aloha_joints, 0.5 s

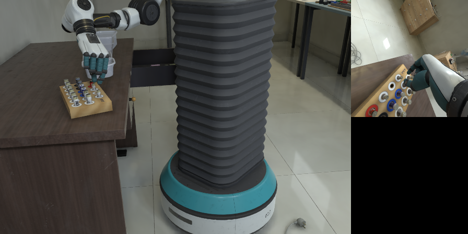R joints 35 2 64 -142 83 91, 566 -53 820, 20 -2 -98, 12 99 0, 5, tips 15 32 124, 16 62 125, 7 42 71, -10 41 63, -22 39 58. Torso joints 343. Base. Camera 1106 797 1141, -65 -63 -42, -68 73 -3
[0.616, 0.043, 1.113, -2.474, 1.442, 1.595, 0.05, 0.015, 0.032, 0.124, 0.016, 0.062, 0.125, 0.007, 0.042, 0.071, -0.010, 0.041, 0.063, -0.022, 0.039, 0.058, 0.343, 0.000, 0.000, 0.000]

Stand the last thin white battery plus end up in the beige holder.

[0.612, 0.041, 1.102, -2.479, 1.435, 1.589, 0.06, 0.015, 0.032, 0.124, 0.015, 0.062, 0.125, 0.006, 0.043, 0.074, -0.010, 0.040, 0.065, -0.021, 0.039, 0.060, 0.371, 0.000, 0.000, 0.000]
